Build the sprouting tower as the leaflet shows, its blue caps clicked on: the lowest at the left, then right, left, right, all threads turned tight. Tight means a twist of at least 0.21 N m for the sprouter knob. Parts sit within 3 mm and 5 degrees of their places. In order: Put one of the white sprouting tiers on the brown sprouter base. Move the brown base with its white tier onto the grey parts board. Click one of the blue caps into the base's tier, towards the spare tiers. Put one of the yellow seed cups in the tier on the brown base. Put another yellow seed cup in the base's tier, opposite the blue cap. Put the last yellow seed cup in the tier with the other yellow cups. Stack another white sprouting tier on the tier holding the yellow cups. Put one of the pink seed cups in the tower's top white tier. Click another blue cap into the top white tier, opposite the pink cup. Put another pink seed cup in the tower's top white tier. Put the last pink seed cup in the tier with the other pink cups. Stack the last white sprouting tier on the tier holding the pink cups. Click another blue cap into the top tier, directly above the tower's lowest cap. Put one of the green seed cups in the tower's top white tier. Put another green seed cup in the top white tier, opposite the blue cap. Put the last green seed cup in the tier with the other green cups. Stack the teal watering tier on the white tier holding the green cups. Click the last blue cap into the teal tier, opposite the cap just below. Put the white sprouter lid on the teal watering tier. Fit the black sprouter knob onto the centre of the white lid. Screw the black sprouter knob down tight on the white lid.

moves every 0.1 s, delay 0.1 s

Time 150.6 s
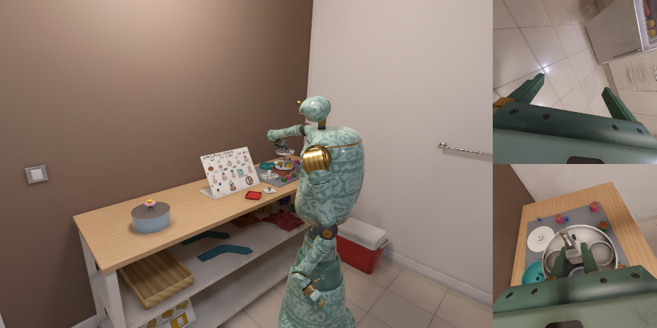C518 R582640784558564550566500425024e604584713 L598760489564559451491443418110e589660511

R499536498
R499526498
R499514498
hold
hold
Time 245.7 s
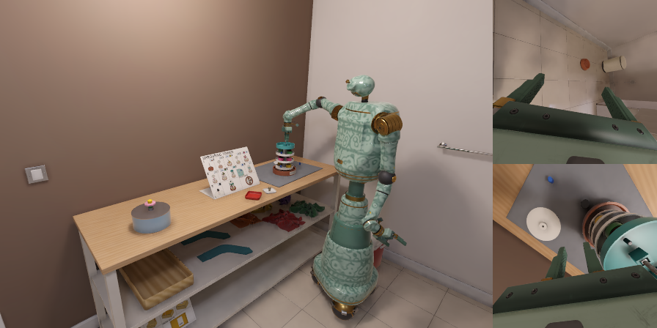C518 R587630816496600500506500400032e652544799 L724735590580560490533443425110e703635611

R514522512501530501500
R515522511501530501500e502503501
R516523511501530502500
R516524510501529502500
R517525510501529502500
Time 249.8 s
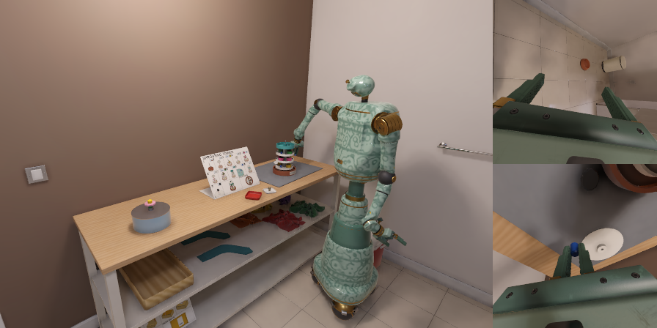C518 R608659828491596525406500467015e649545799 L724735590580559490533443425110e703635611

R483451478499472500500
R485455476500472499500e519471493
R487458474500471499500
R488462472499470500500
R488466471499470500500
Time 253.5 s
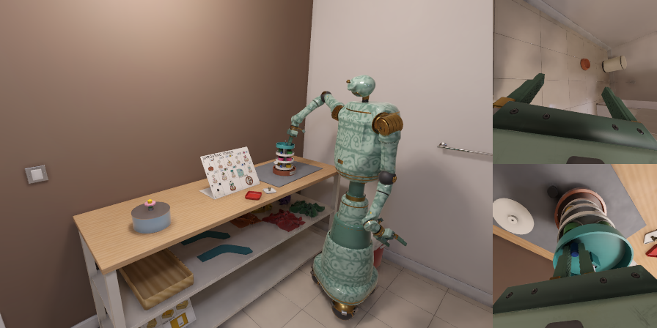C518 R587630790474596497513500401015e659534797 L724735590580560490533443425110e703635611

hold
hold
R500497500
R500489501500501500500
R498479504500502500500
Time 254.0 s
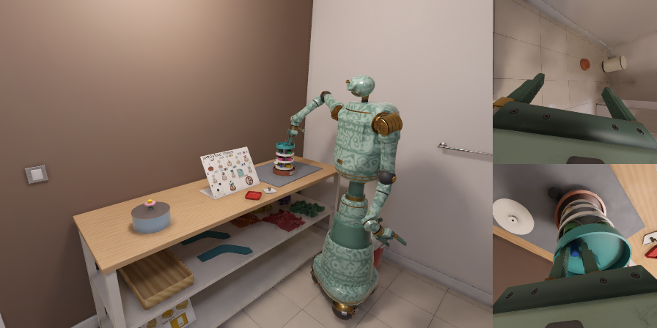C518 R587630790475597496514500401025e659533797 L724735590580560490533443425110e703635611

R493475516500510500500
R486479531500518500527
R482492544500524501500
R481505552501527503500
R483517554502528505500
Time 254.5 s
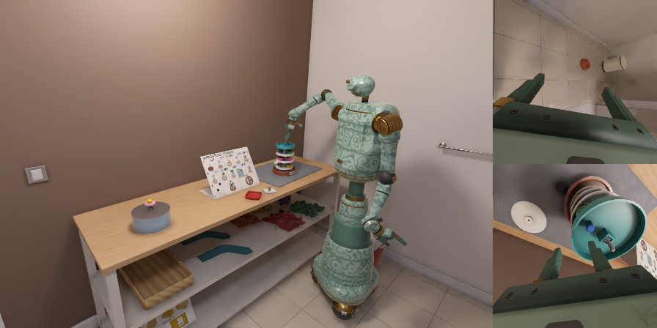C518 R581621805474596503486500401052e657533797 L724735590580560490533443425110e703635611

R487526553503528506500
R491535549503527506500
R495541546504526506500
R499546543506525507500
R503549539507525507500
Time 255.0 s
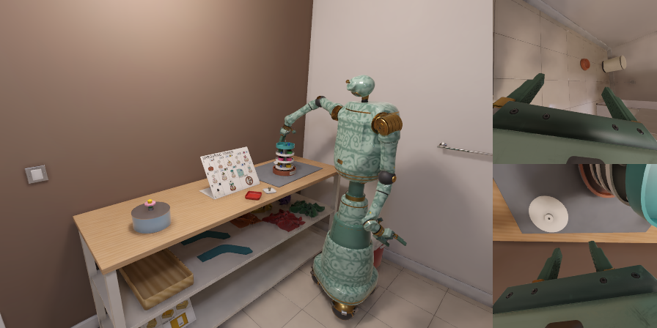C518 R576637831470593522440500420052e648549799 L724735590580560490533443425110e703635611

R507552534507524506500
R509552530507522505500
R511550524507520505500
R512546519507518504500
R511536513506514503500
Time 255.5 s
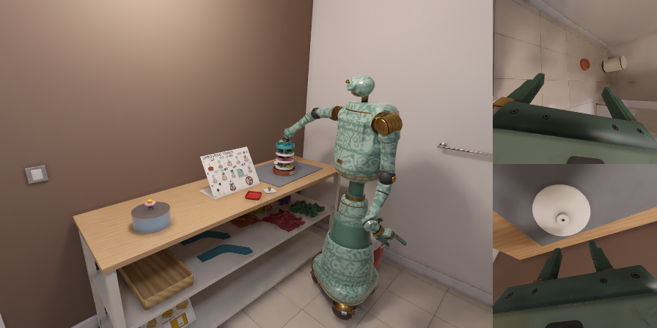C518 R580664848475587543413500451052e643573797 L724735590580560490533443425110e703635611

R509526508505509502500
R505514503503505501500
hold
hold
R500500500
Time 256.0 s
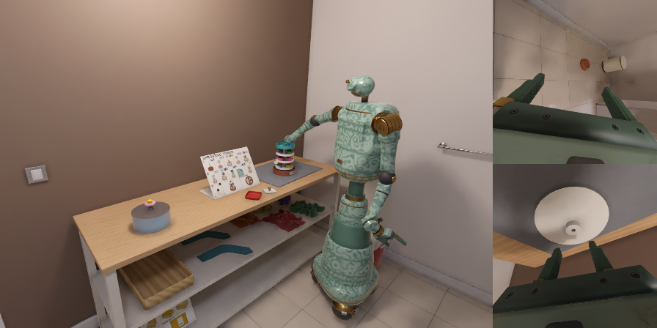C518 R583673851479584550408500462052e642581795 L724735590580560490533443425110e703635611

hold
hold
R498512500
R498524500
R498528499
R499524500
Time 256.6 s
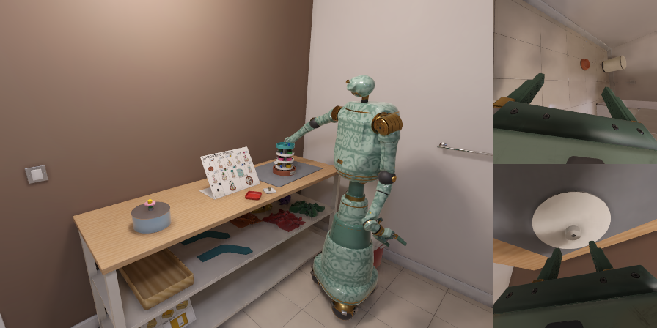C518 R582680851479584550408500462052e639590790 L724735590580560490533443425110e703635611

R500515499
hold
hold
hold
R500500500500500500460
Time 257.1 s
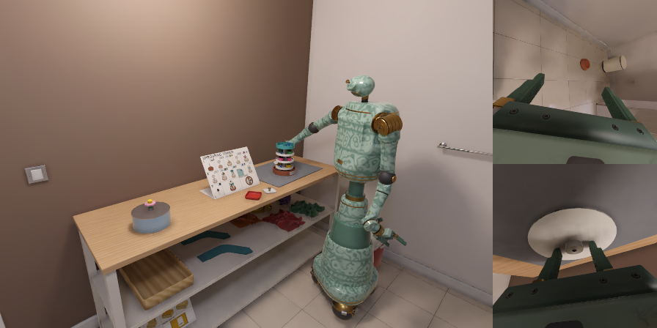C518 R582685851479584550408500462052e638594787 L724735590580560490533443425110e703635611

R500500500500500500460
R500499500500500500460
R500499500500500500490
R500498500500500500490
R499491500500499500490
R497480500500498500500
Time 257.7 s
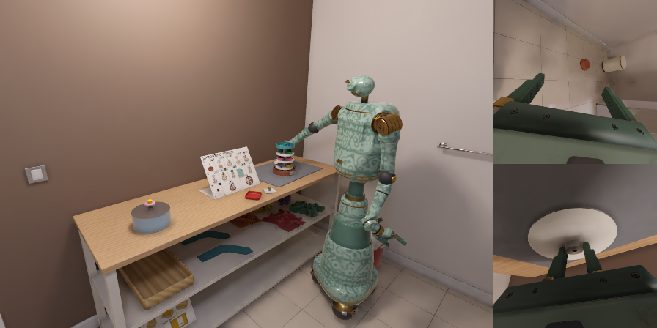C518 R582685851479584550408500461031e638593788 L724735590580560490533443425110e703635611

R487465498500492500500
R476453496500485500500
R471444493499479500500
R470440489499476500500
R473438484499475500500
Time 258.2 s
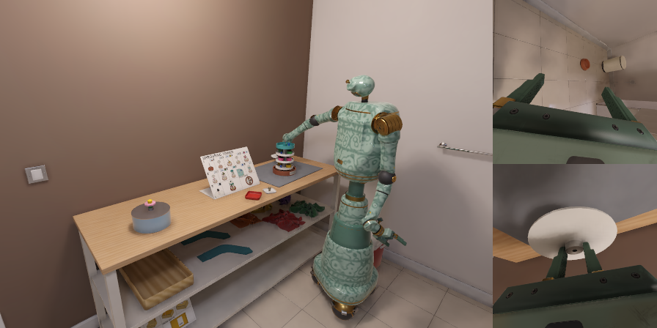C518 R574666849470584546417501444031e642578795 L724735590580559490533443425110e703635611

R477439480499474500500
R483443477500474500500
R488446474500474501500e515458503
R493448470499474500500e517461501
R498450465499474500500e521465500
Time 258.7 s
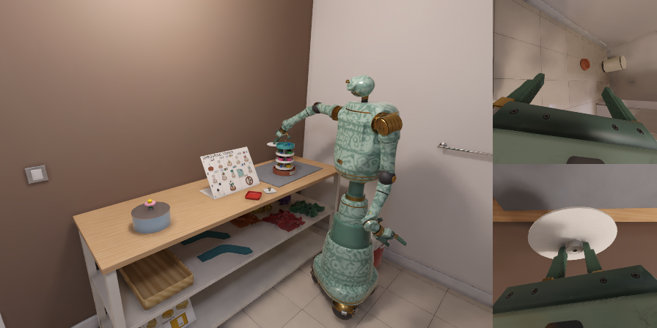C518 R563632837451584525455501411031e649549799 L724735590580559490533443425110e703635611

R504453459499472500500
R509456453499469500500
R514463449499469500500
R517471446499470500500
R520480444499470500500
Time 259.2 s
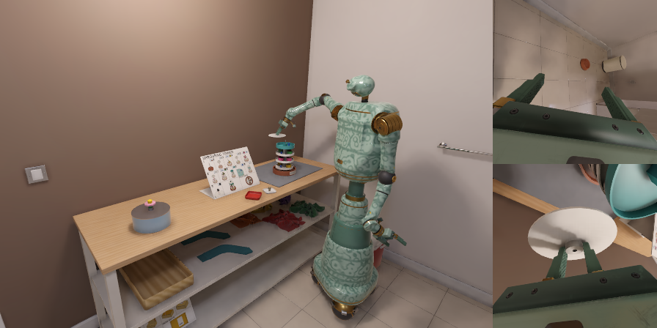C518 R567610814445584498505501400031e663536798 L724735590580560490533443425110e703635611

R522489443499469500500
R520500446499470500500
R517509452499474500500
R512514462499479500500
R507513473499485500500
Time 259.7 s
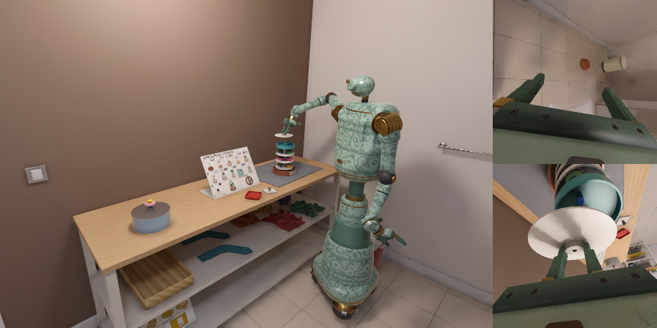C518 R577609787453584472552501415031e670538799 L724735590580560490533443425110e703635611

R503508486499492500500
hold
R500500499500499500500
hold
R500500500
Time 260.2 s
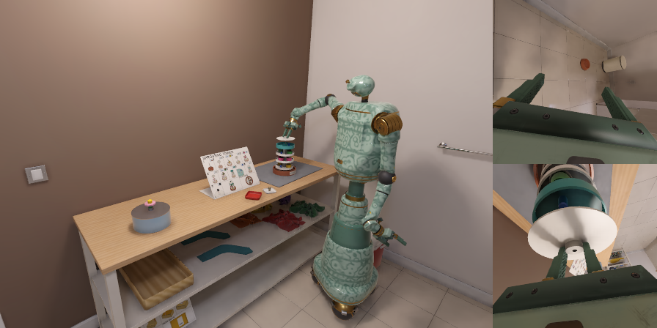C518 R578612782456584466561500421031e669540799 L724735590580560490533443425110e703635611

R500502500
R500504500
R500505500
R500505500
R500504500
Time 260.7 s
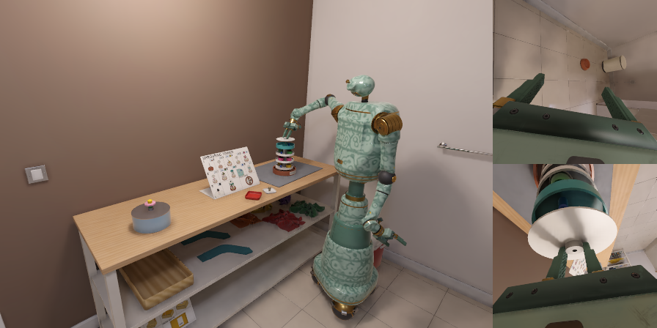C518 R578614782457584466561500421031e669540799 L724735590580560490533443425110e703635611

R500505500
R501505500
R501505500
R500505500
R499505500
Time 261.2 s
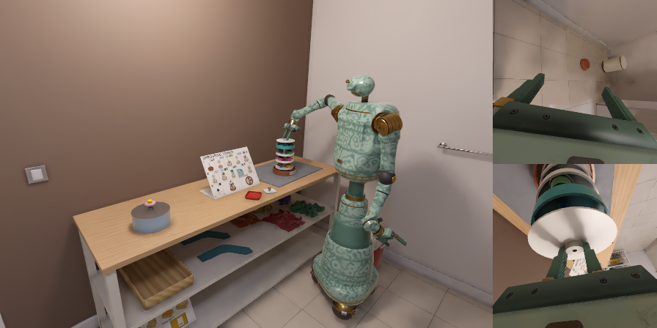C518 R578617782457584466561500421031e668541800 L724735590580560490533443425110e703635611

R500505500
R501505500
R500505500
R500505500
R500505500
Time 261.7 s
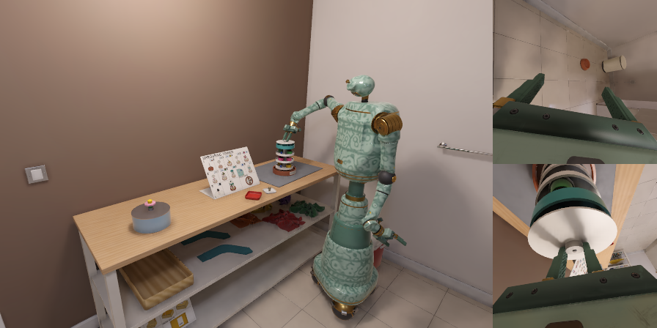C518 R578620782457584466561500421031e667542800 L724735590580560490533443425110e703635611

R500505499
R501505499
R501505500
hold
hold
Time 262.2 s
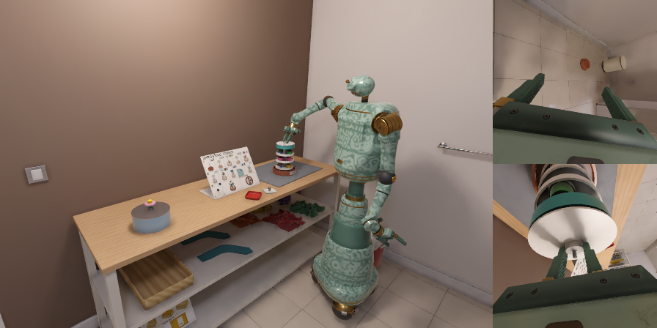C518 R578623782456583467561500421031e666543800 L724735590580560490533443425110e703635611

hold
R500501500500500499511
hold
hold
hold
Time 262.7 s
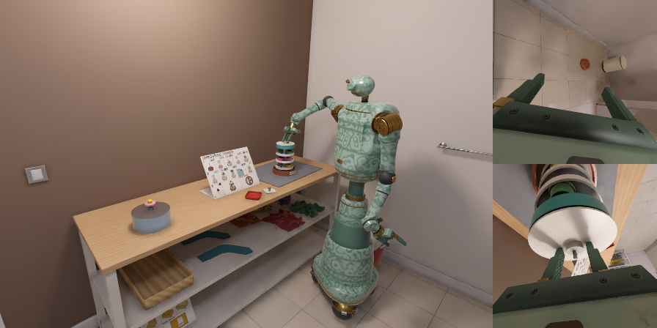C518 R578623782457584467561500421042e666543800 L724735590580560490533443425110e703635611

R500498499
R500488499
R501478502501499500500
R508479510502492498500
R518487520504486495508
R531503531510488489500
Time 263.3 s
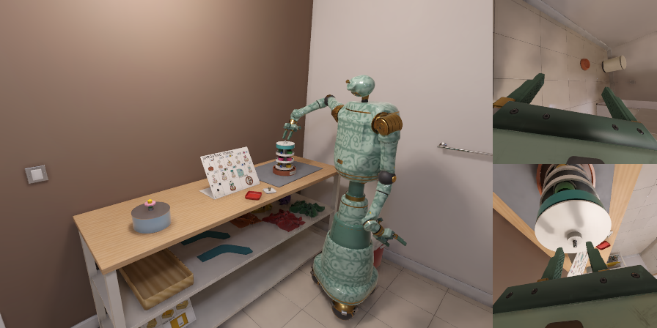C518 R581616784461585465567500426042e668541800 L724735590580560490533443425110e703635611

R542519537515495485500
R543534534516503483500
R539544527516509484500
R530553520514511486500
R522559516511510488500
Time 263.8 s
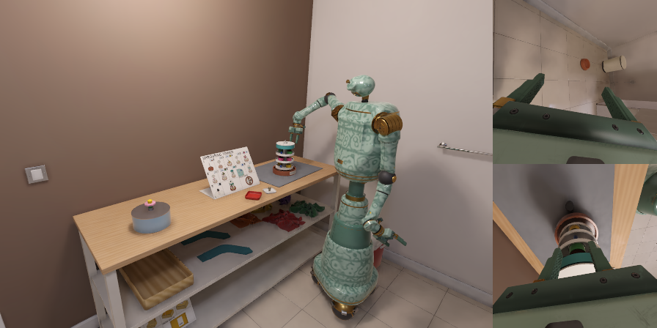C518 R601631801487598488567500425050e668536798 L724735590580560490533443425110e703635611

R512562510508507491500
R505563506506504494500
R499561503504502496500
R495555501502500498500
R494543499501499499500
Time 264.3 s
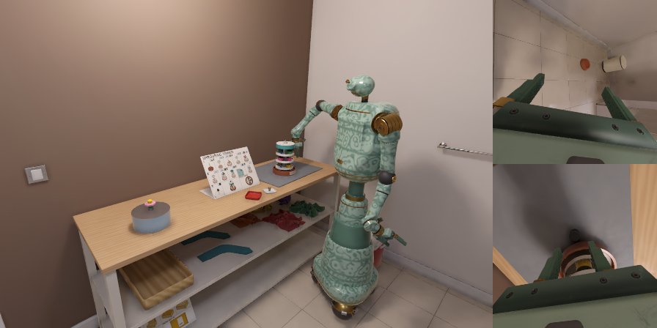C518 R604666805500600499560500420050e650555800 L724735590580560490533443425110e703635611

R494531499501498500500
R497516499
R499505499
hold
hold
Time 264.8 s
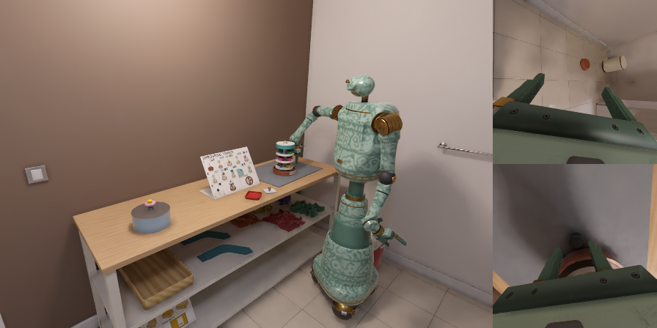C518 R602674805500600500561500421050e647562799 L724735590580560490533443425110e703635611

R499511498
R499523496
R500528497
R500524499
R501514500
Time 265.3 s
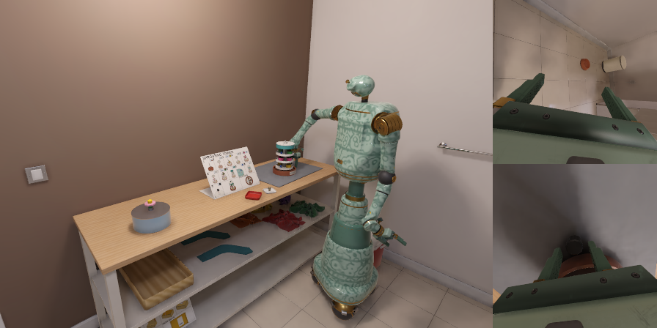C518 R602683804500600500561500421050e644568798 L724735590580560490533443425110e703635611

hold
hold
hold
R500500500500500500460
R500500500500500500460
R500500500500500500460
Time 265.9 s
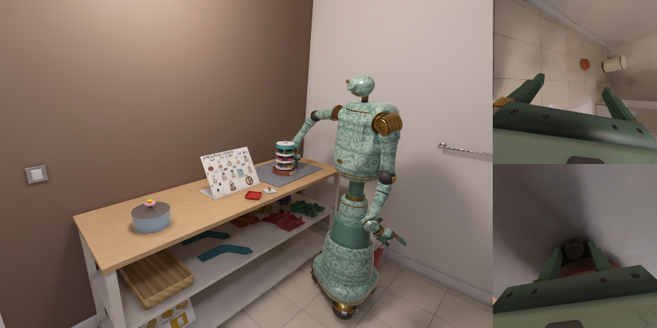C518 R602686804500600500561500421031e643571797 L724735590580560490533443425110e703635611

R500500500500500500490
R500498500500500500490
R499488501500498500490
R497476504500496500500
R494462509500490500500
R492452513499485500500
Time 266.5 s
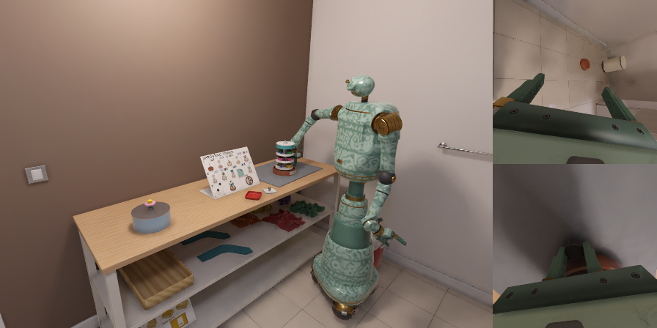C518 R602681805500600500563501423031e644568798 L724735590580560490533443425110e703635611

R490444515499481500500
R487439514500478500500
R486437511500477499500
R486436507500477499500e515479501
R485437500500477500500e515485501
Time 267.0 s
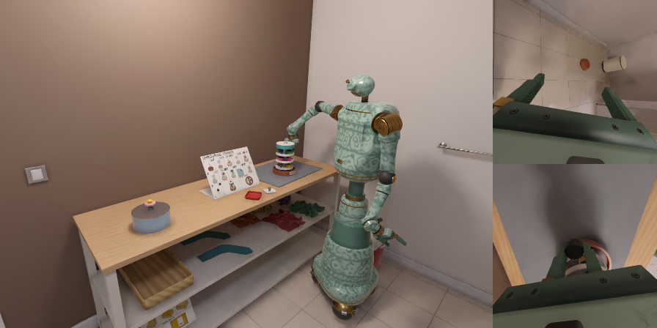C518 R596651812500600500586500450031e652551800 L724735590580560490533443425110e703635611

R484440493499477500500
R483444485499478500500
R483449475500480500500
R482459464500485499500
R482469456500490499500
